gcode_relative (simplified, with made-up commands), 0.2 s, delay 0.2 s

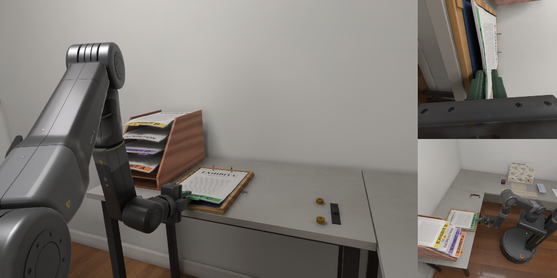R 594 285 822, 94 28 -21, 20 6 98, 14. Base. Camera 36 -339 1209, 72 66 -23, 66 -75 -6

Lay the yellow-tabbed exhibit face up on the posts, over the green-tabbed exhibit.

G91 G1 X0.4 Y18.7 Z37.2 A0.6 B-2.0 C0.0 S26.6
